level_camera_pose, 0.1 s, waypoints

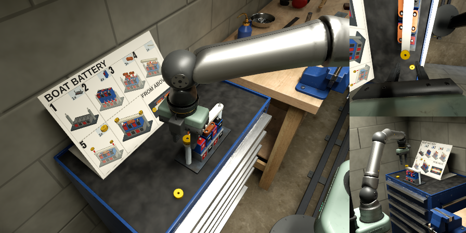R -6 492 383, 0 100 0, 88 0 -47, 40. Camera 1603, -5 72 69, 100 7 0
R498623346500600500588500453040

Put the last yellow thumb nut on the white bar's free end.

R496623341500600500600500507040
